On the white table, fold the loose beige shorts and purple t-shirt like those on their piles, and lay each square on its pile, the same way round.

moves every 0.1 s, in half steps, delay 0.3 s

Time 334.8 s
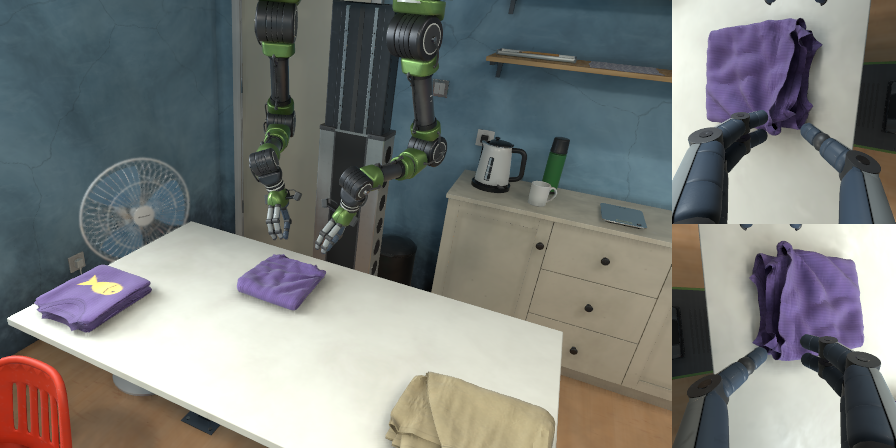C525 R471675593516587453461461416037t500472646i512526646m488526647e460610690 L506675578454587481538538584036t500528646i512474647m488474647e583609634

R467504424494502506500 L463502424490498503500
R464506422494500506500 L460504423492500501500
R464506420494500506500 L462504422492500501500
R464506420 L462506422494500498500
R466506420502502502500 L462506422500500496500
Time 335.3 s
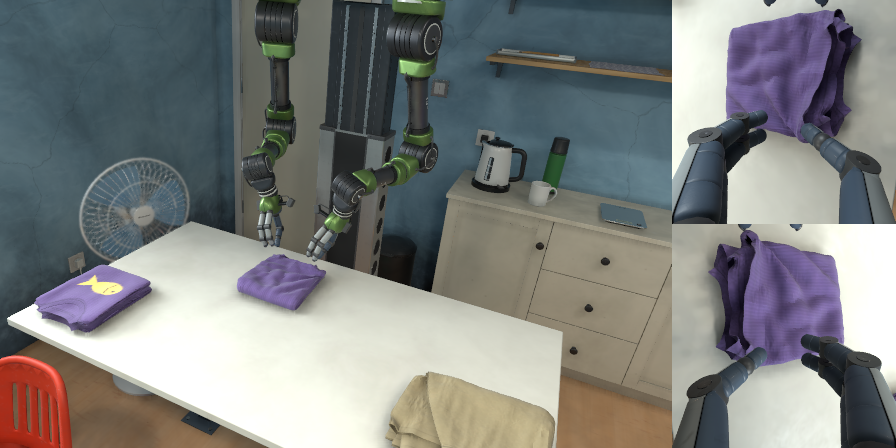C525 R465675581513585450462457418037t500472646i512527646m488526647e461613680 L500675566453585477537543583037t500528646i512474647m488474647e576612629

R466510422508502499500 L460508423506498494500
R464512422514502497500 L460512423511498491500
R464516422518502497500 L462516422513498489500
R467516426518502497500 L465516428515498491500
R471516434516500497500 L469516436513498491500
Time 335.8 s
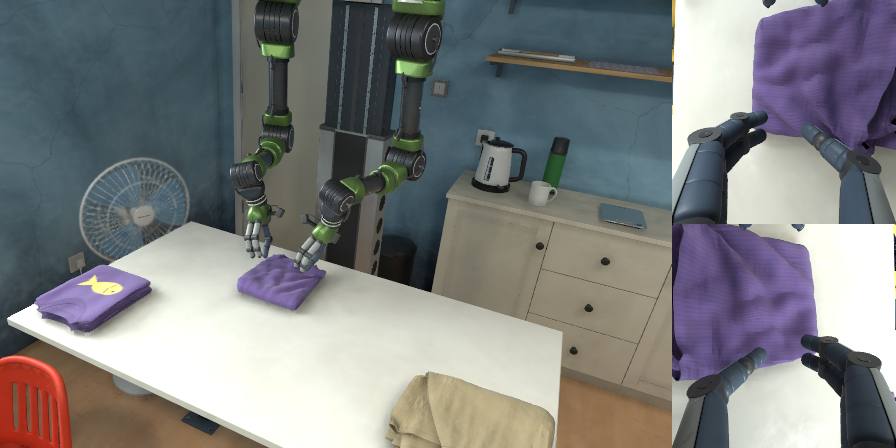C525 R457677564511586450462457418037t500472646i512527646m488526647e459616660 L491677548455586475538543582037t500528646i512474647m488473647e562616613

R476514446512500497500 L474514448512500493500
R481512457510500497500 L479512457510500493500
R486510467508502497500 L484510467
R488506477 L488506477504498496500
R493502486504500500500 L493504486
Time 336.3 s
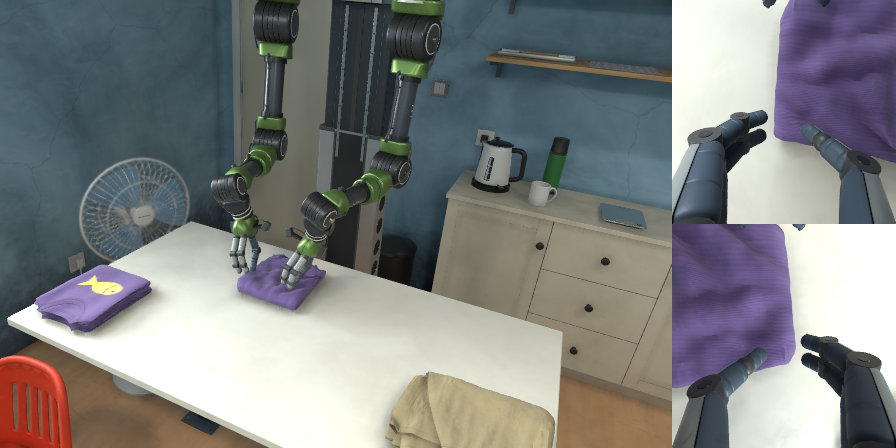C525 R451681550513591460461467414037t500472646i512527646m488526647e455615640 L484681535461591484539533586037t500528646i512474647m488473647e550615597

L498500494502500498500
L500500500
hold
hold
hold
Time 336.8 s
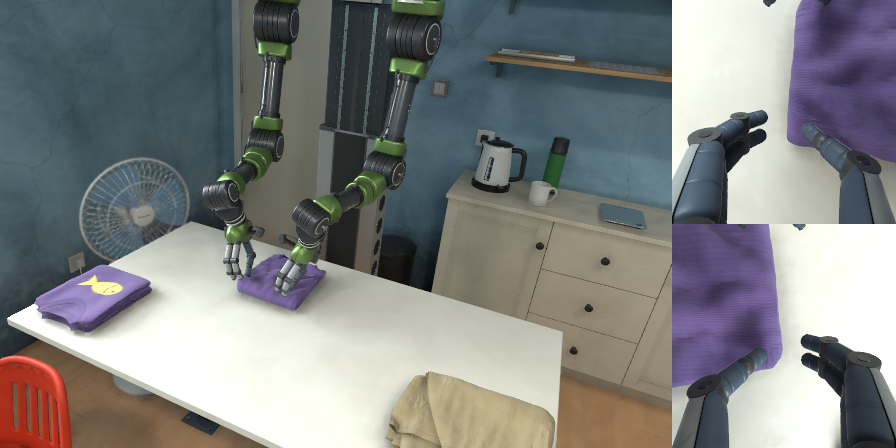C525 R449682546514592463460471413037t500472646i512527646m488526647e453614635 L482682531463592486540529587037t500528646i512474647m488473647e547614593

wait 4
R502502502502500500500 L500502500502500500500
R502506502504500498500 L500506500504500498500
R502510500508500495500 L500510500508500497500
R502514498512502493500 L500514498512500495500
R502518496516502493500 L500518498516500493500
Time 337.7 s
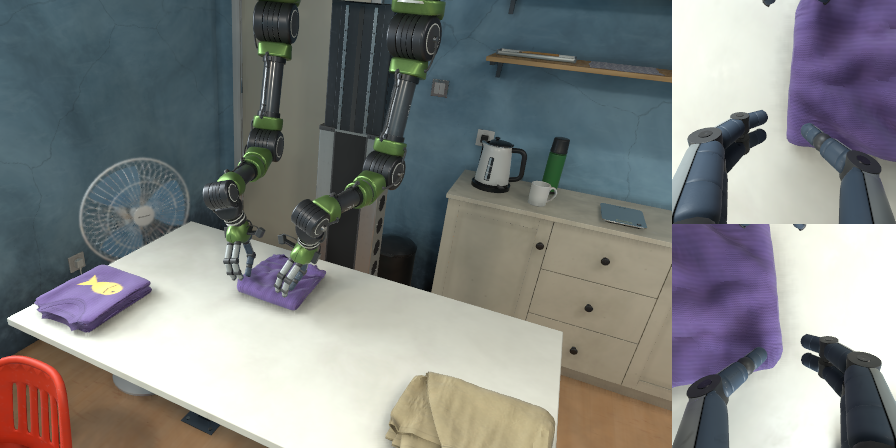C525 R449682546514592464461472413037t500472646i512527646m488526647e453614634 L482683531464592487540528587037t500528646i512474647m488473647e546614592

R502522496520500493500 L500522496517500491500
R500524496522500492500 L500524498519500491500
R500524498521500490500 L500524498521500490500
R500522498521500490500 L500522500521500490500
R500520498521500490500 L500520498521500490500
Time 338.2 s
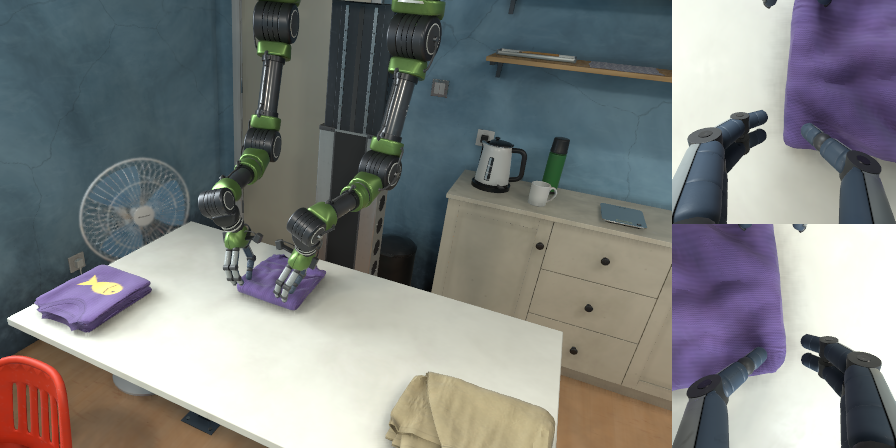C525 R450686545518594472459482411037t500472646i512527646m488526647e452612629 L482686530467594495541518589037t500528646i512474647m488473647e543612587

R500520498521500490500 L500520498521500490500
R498520498521500490500 L500520498521500490500
R498518500519500491500 L500518500519500491500
R498514500518500493500 L500514500516500493500
R500508502514500495500 L500508502512500493500
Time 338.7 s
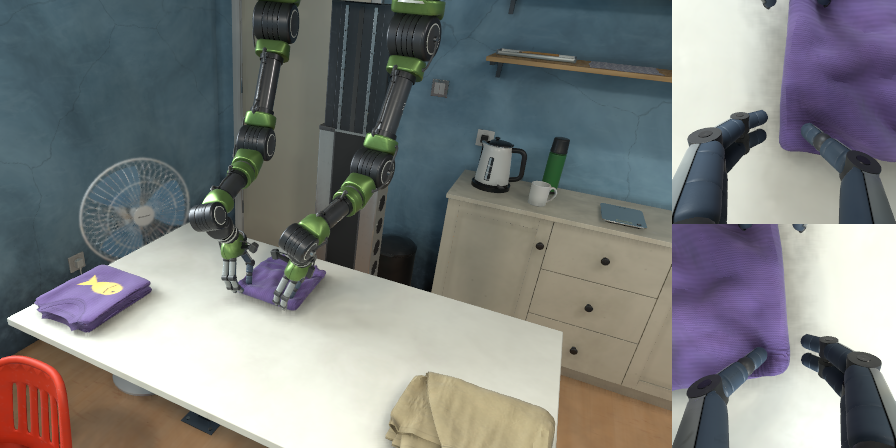C525 R450691545525596488458500409037t500472646i512527646m488526647e448606614 L482691530475596511542500591037t500528646i512474647m488473647e535607574

R502504502510500495500 L502504502510500495500
hold
hold
hold
hold
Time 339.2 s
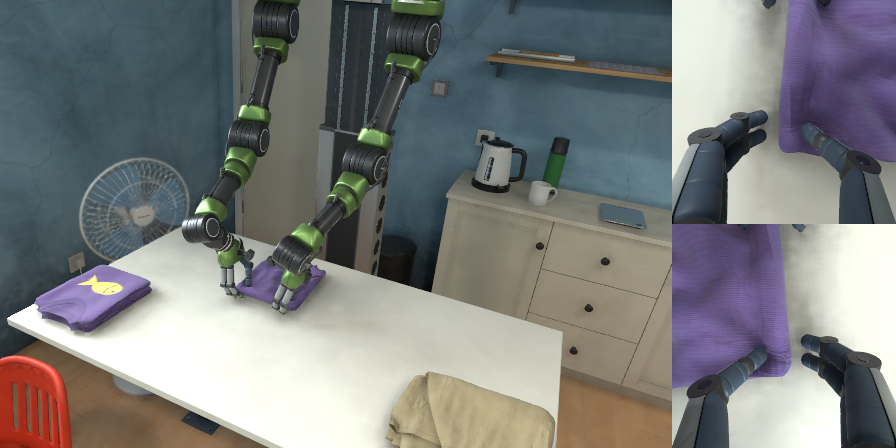C525 R449694545529596497458510410037t500472646i512527646m488526647e445600604 L482694530479596520541490590037t500527646i512474647m488473647e530602567

hold
L500500502
R500500502
hold
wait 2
R502500502 L500500504
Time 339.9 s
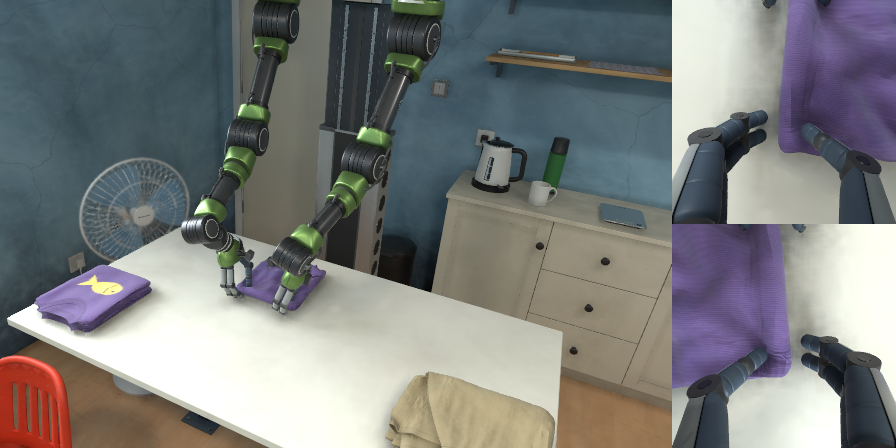C525 R449694545529596498459511410037t500473646i512527646m488526647e445599603 L482694530479596520541490590037t500527646i512474647m488473647e529601566

R502502502 L500502504
R502504502 L500504504
R502504504 L500504502
R502504504
hold
hold
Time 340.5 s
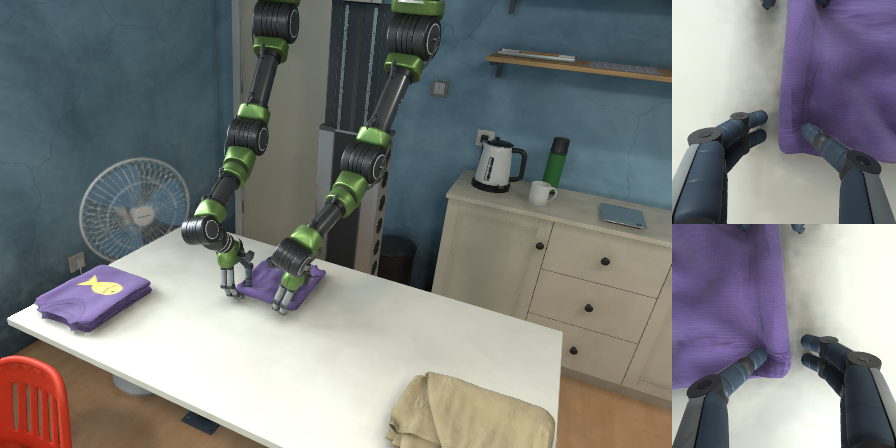C525 R450694545529596498458511410037t500472646i512527646m488526646e445599603 L482694530479596520541490590037t500527646i512474647m488474647e529601566

Rm500501501
hold
R502502504
hold
Lm500498501
hold
Rm500502501
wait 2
Rt500503500i500497500m500498501 Lt500497500i500503500m500502501
R502502506500500500500t500505500i500496501m500496501 L502500506t500495500i500505500m500504500
Rt500505500i500496500 Lt500495500m500505500
R505502510t500505500i500495500m500495500 L503502508500498500500t500495500i500505500m500505500
R505502510t500505500i500495500m500495500 L503500508t500495500i500505500m500505500
R505502510498500500500t500505500i500495500m500495500 L503500508498498500500t500495500i500505500m500504500
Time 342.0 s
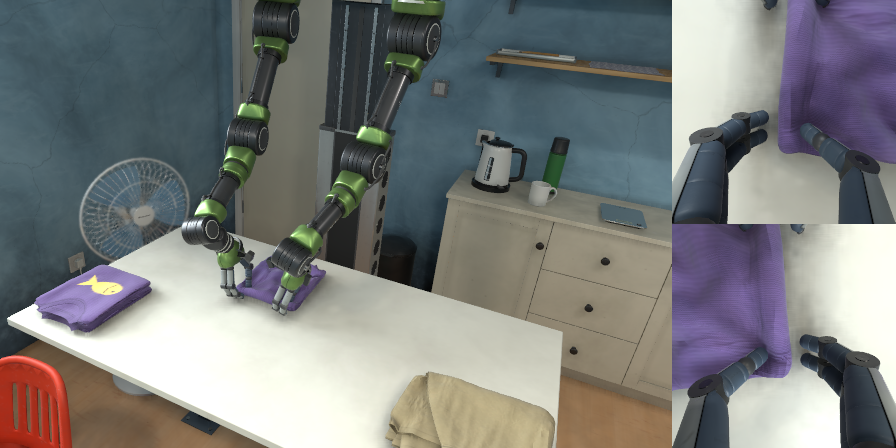C525 R450694545529596497458510410032t500475646i512524647m488524647e445599603 L482694530479596520541490590031t500525646i512477647m488476647e529601566

Rt500505500i500495500m500495500 L505500508t500495500i500505500m500505500
R503500508t500505500i500495500m500495500 L502500506t500495500i500505500m500504500
R502500506498502500500t500505500i500495500m500495500 L502502506498500502500t500495500i500505500m500505500
R502502506t500506500i500495500m500495500 L502502506t500494500i500505500m500505500
R502502506t500506500i500495500m500495500 L502502506t500494500i500505500m500505500
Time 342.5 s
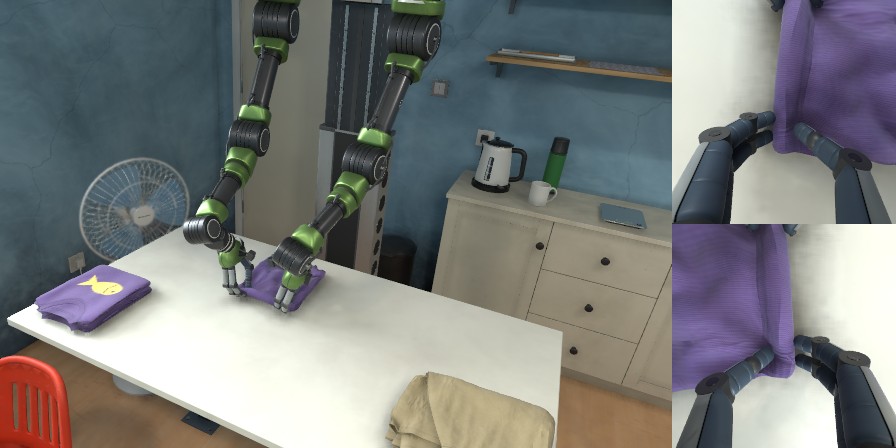C525 R450695546529596497459509409019t500481646i512517647m488517647e445601605 L482695531479596519541491591018t500518646i512484647m488483646e530602568

R504502506498500502500t500501500i500494500m500494500 L502502506498500500500t500494500i500506500m500505500
R504502506i500494499m500493499 L502502506t500499499i500506499m500506499
R505504508498500502500t500500499i500494499m500493499 L502502506i500507499m500507499
R503502508i500494499m500492499 L504502506498498500500i500507499m500507499
R503502508i500494500
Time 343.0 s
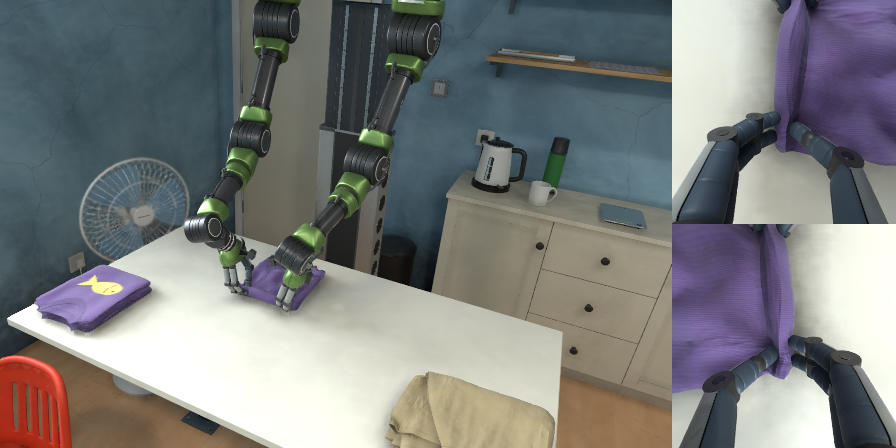C525 R450694547529596496458509410011t500485646i512512647m488514648e446602607 L483695532478596519541492591010t500514647i512488647m488486647e531603569

R503502508498502500500i500494500m500492499 L505504508498498500500i500507499m500507499
Rt500501500i500493499m500492499 L502502506498500500500t500498499i500507499m500507499
R502504504t500505498i500495497m500493497 Li500507499m500507499
Rt500516493i500487493m500486493 Li500503499m500503499
Rt500525488i500481490m500479489 Lt500488496i500509496m500509496
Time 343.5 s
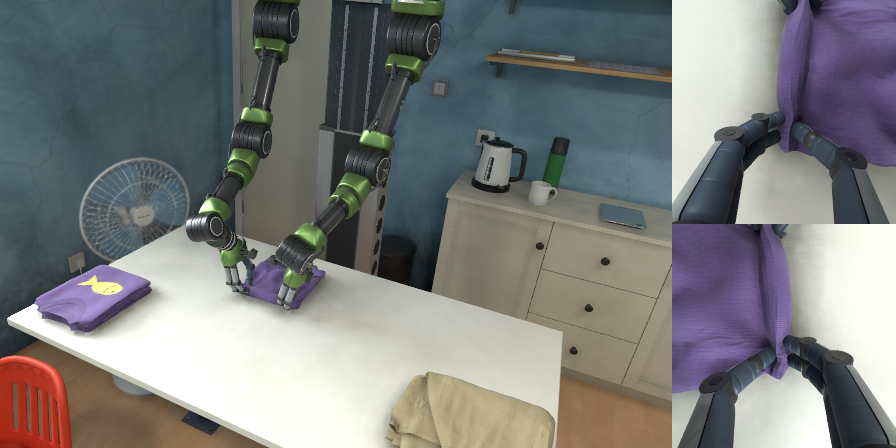C525 R451694547528596495458507410008t500482646i512507648m488509648e447604610 L483695532478596518540493591007t500517646i512494648m488491648e532605571

Rt500528486i500479489m500478488 Lt500478490i500516491m500516491
R500500502 L502504504t500472486i500522488m500522488
Rt500526487 Lt500473486i500521488
hold
hold
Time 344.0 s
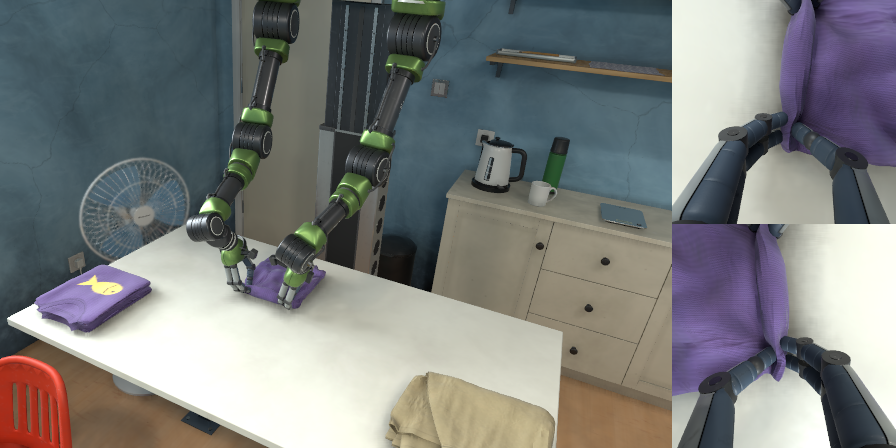C525 R451695547528596494457507410003t500484645i512504646m488505647e447604610 L483695533478596517540493591003t500515645i512496647m488494647e533605571

hold
L502502502
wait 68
R500500502498500502500 L502502502498500500500
R500498502496500502500 L502500502496500502500
R500496504494498502500 L502496504494500502500
R500494504492498505500 L502494504492500503500
R502490504490498505500 L504490504488500505500
R502486504486500507500 L504486504486500505500
R502482504484500507500 L504482504484502507500
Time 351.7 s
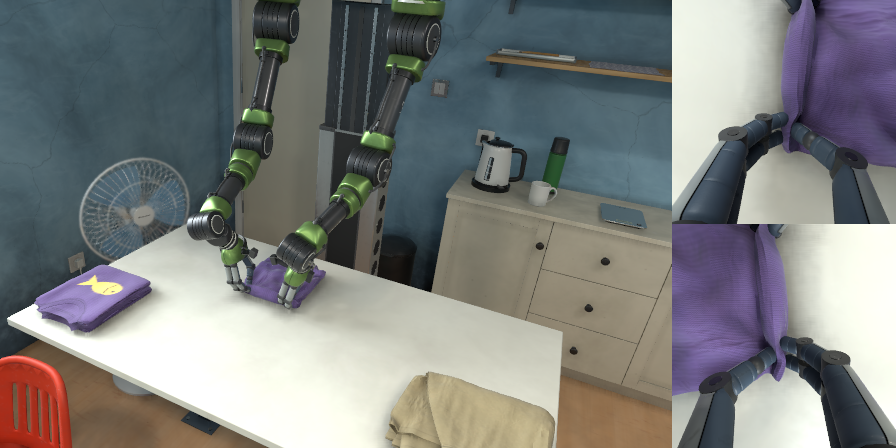C525 R451694547527596492458505410003t500485645i512504646m488505647e447605612 L483694533476596515540496591003t500515645i512496647m488494647e534606573

R500478506482498507500 L502478506482502507500
R500476506482498507500 L502476506482502507500
R502474506483498509500 L502474506480500507500
R502472506481500509500 L502472506481500509500
R502470506481500509500 L502470506481500509500
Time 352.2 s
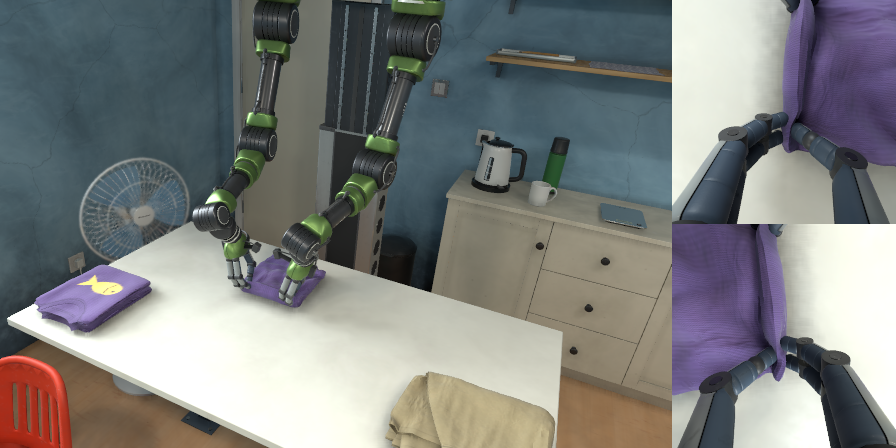C525 R451691548522596483458493409003t500485644i512504647m488505647e450610622 L483691533472596505541507591002t500515645i512496647m488494647e539610582

R503470508480500507500 L505470508483500509500
R505468508480500507500 L505468508483500509500
R505468510480500507500 L505468510481500509500
R505466510481500509500 L503466510480500507500
R503466510481500509500 L505466510480500507500
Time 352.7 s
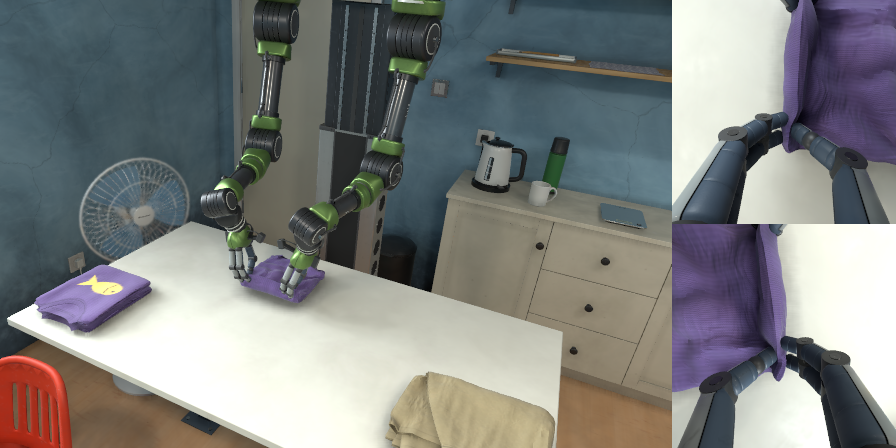C525 R451685548517594470459479411003t500485644i512504647m488505647e453613632 L484685534467594493540521589002t500515645i512496647m488494647e545614591

R503464510481500509500 L505464510480500507500
R505464512482500507500 L505464510481500509500
R505462512482500507500 L505462512481500509500t500475487
R507460514480500507500 L505462514483500509500
R507460514481500509500 L507460514483500509500
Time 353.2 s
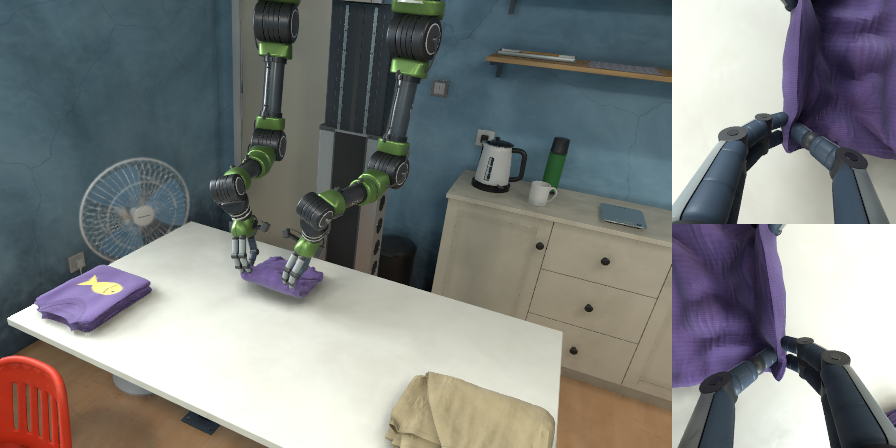C525 R452678550511590458461465415003t500485644i512504647m488505647e456615643 L484678535461590481539535585002t500515645i512496647m488494647e551615599

R507462514483500509500 L507462514482500507500
R505466514484500507500 L507464514484500507500
R505470512486500505500 L505470512486500505500
R505474512488500505500 L505474510488500505500
R505478508490500505500 L503480508490500505500
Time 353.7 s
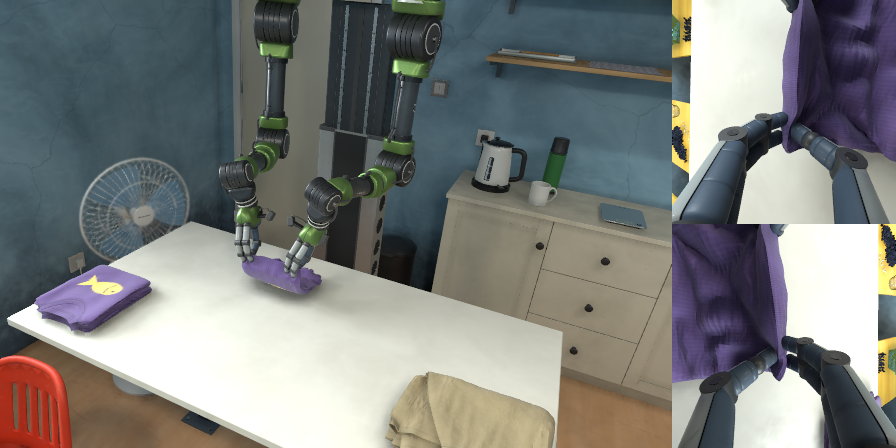C525 R453671552506586449463454419002t500486644i512504647m488505647e457616651 L485671537457585471536546581002t500514644i512496647m488494647e556616606

R503484508 L503484508
R502490504496500502500 L502490506496500502500
hold
hold
hold
